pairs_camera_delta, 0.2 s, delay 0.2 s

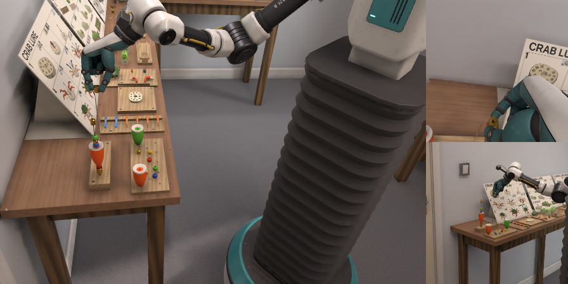R -288 -139 886, -15 94 32, -98 -18 6, 3, tips 16 34 124, 16 60 125, 7 44 67, -10 42 60, -22 40 54. Base. Camera 691, 10 -78 -62

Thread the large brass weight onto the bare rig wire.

position x=-1 y=+8 z=-7 grip=-3 thumb thumb_x=+1 thumb_y=+6 thumb_z=-1 index index_x=+1 index_y=-6 index_z=-1 middle middle_x=+0 middle_y=+0 middle_z=-1 ring ring_x=+0 ring_y=+0 ring_z=-1 little little_x=+1 little_y=+0 little_z=+0 | base forward=+0 left=+0 turn_left=+0.0
